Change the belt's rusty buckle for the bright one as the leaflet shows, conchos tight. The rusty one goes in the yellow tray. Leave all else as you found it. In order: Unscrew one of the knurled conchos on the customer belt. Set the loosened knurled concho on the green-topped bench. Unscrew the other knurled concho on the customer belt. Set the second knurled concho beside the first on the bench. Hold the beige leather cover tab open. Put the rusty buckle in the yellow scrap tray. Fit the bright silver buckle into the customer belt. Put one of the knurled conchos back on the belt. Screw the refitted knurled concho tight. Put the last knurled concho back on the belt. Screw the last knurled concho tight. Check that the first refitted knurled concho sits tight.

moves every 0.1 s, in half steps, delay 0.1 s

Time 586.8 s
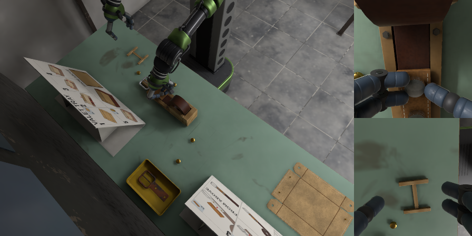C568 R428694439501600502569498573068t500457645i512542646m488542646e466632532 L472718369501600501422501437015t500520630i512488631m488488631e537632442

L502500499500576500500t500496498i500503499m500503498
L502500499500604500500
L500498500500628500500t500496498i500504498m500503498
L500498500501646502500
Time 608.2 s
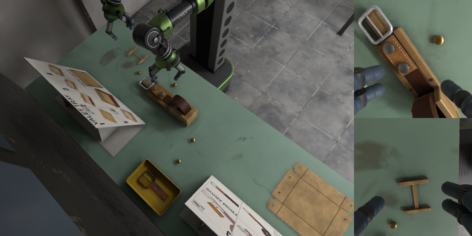C568 R428694439501600502569498573068t500457645i512542646m488542646e466632533 L481694378481598489597520512076t500546644i512453645m488453645e536632442

hold
L510490509497500503500
hold
hold
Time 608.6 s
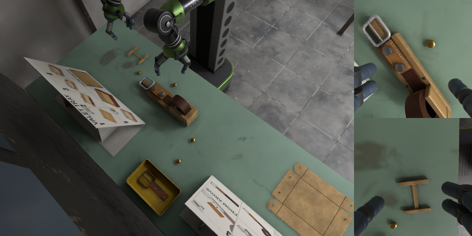C568 R427694438501600502569498572068t500457645i512542646m488542646e466632532 L484691381478597487597524511086t500552645i512449647m488449647e541632447

hold
hold
hold
L501500504
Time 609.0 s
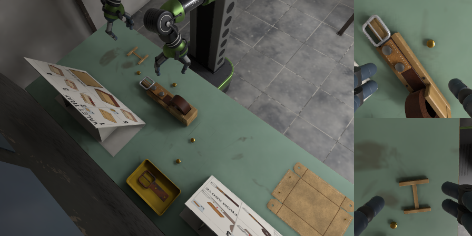C568 R428694439501600502569498572068t500457645i512542646m488542646e466632532 L484691381478597486597524511086t500552645i512449647m488449647e541632447

hold
hold
hold
hold
L496504501502500499500
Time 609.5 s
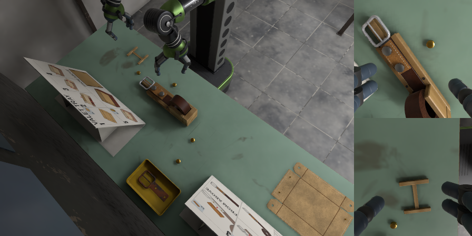C568 R427694438501600502569498572068t500457645i512542646m488542646e466632532 L484691381478597486597524511086t500552645i512449647m488449647e541632447

L489512499501500497500t500495500i500504500m500504500
L478520497503500495500t500488493i500512493m500511493
L471528495504500492500t500488492i500512493m500511493
L464530493506500492500t500486485i500513486m500513486
